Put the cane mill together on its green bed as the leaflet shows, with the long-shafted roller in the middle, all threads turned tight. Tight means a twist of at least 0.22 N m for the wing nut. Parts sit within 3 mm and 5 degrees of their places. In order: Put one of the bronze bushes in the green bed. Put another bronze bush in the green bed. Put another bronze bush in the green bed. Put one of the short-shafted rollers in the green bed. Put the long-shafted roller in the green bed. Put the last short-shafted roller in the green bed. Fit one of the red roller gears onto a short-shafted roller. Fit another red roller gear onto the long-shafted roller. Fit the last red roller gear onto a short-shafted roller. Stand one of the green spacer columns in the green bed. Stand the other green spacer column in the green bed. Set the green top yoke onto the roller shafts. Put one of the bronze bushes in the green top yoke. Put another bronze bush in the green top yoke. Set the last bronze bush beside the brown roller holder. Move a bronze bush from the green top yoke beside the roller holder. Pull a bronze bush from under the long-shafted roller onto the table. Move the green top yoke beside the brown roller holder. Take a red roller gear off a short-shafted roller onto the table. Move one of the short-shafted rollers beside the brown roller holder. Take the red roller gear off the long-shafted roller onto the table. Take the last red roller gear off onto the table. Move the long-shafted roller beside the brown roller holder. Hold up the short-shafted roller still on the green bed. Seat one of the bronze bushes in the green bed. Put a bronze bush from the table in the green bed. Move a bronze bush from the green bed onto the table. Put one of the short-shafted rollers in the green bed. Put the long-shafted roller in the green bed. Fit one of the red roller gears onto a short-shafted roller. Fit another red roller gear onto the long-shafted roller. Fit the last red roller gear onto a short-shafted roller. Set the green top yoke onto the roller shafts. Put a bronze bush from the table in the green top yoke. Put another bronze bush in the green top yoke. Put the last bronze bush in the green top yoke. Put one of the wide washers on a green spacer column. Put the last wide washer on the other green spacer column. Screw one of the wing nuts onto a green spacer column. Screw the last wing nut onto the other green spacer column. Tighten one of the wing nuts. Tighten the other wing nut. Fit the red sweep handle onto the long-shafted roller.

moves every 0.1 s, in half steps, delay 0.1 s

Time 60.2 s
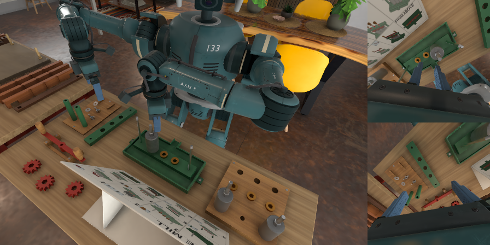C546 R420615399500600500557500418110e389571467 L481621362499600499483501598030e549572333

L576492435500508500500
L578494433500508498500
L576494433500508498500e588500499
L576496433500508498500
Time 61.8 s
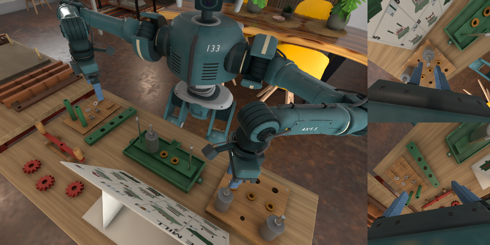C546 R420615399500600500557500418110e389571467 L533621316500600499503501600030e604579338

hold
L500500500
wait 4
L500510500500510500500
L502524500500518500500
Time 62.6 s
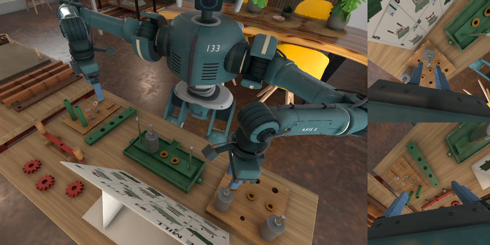C546 R420615399500600500557500418110e389571467 L533621316500600499503501600030e604579338

L502542500500514500500
L500556500
L500564500
L500562500
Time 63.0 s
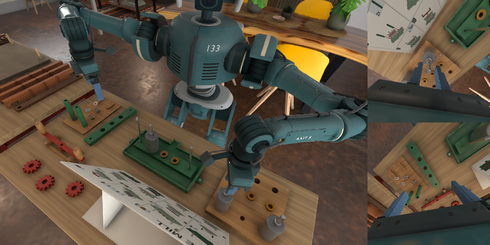C546 R420615399500600500557500418110e389571467 L533631316500600499512501599030e605583338

L500552500
L500538500
L500524500
L500514500
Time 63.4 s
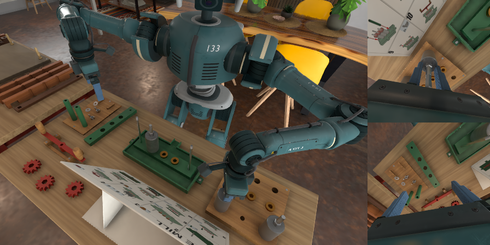C546 R420615399500600500557500418110e389571467 L533642316500600499511501599030e605587338

hold
hold
L500500500500500500470
hold
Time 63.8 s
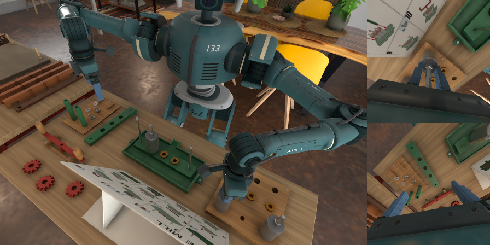C546 R420615399500600500557500418110e389571467 L533643316500600499511501599030e606588338

hold
hold
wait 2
L500492500
L500486500
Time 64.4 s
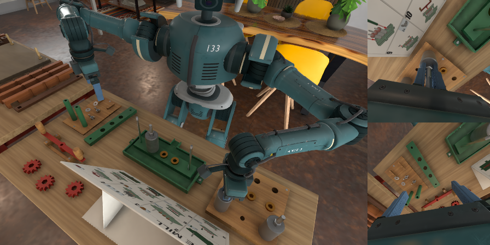C546 R420615399500600500557500418110e389571467 L533643316500600499511501599016e605588338

L500478500
L498472500
L498476500
L498478500
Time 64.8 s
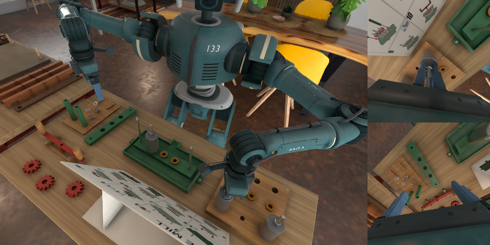C546 R420615399500600500557500418110e389571467 L533640316500600499511501599016e606587338

Le502488498
L500488500
L500492502
hold
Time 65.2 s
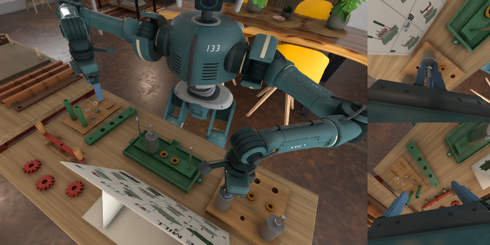C546 R420615399500600500557500418110e389571467 L533639316500600499511501599016e605586338

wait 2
L500480500
L498468500
L492458502
L486458505
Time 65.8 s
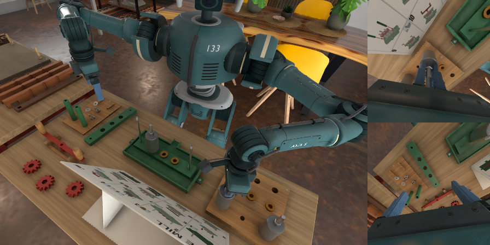C546 R420615399500600500557500418110e389571467 L533636316500600499511501599016e605585338

L478460507500502502500
L470464509
L461470515500502500500
L453474520500504500500
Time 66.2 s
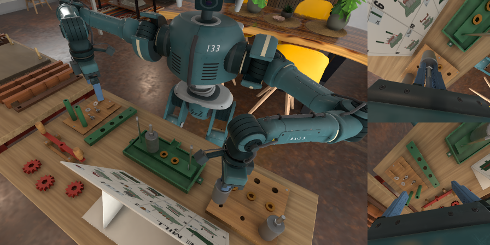C546 R420615399500600500557500418110e389571467 L529629317500600499512501599016e602582336

L445478526500506500500e455486484
L439482532500506500500e449484484
L435486540500506500500e443490484
L436490546500506500500e441494486
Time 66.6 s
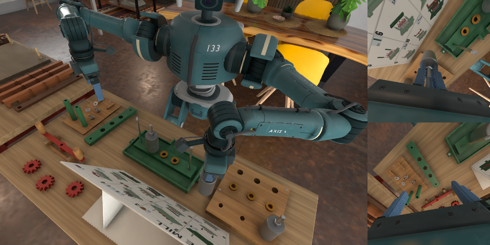C546 R420615399500600500557500418110e389571467 L517625322500600500516500599016e591580333

L434492552500506502500e438494488
L434496556500506500500e434494490
L436496560500506500500e434490494
L440498564500506500500e434496496
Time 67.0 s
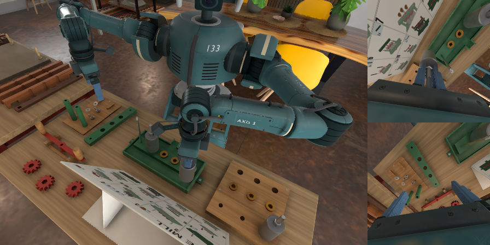C546 R420615399500600500557500418110e389571467 L501625335500600500521500598016e574579330

L444500568500506500500e438498498
L448502570500508502500e438496502
L454504570500506500500e438496506
L462504567500506500500e442496508
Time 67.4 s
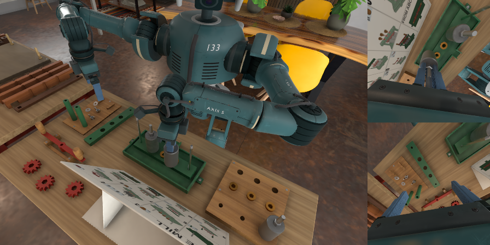C546 R420615399500600500557500418110e389571467 L490627347499600499525501597016e564579330

L472504557e458502506
L484504543500504500500e468504505
L493504524e484502503
L496502512e496500500
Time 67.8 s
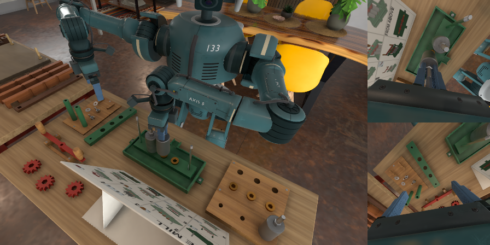C546 R420615399500600500557500418110e389571467 L484629360500600499529501596016e554579331

L498498504e500496500
Le502498500
hold
hold
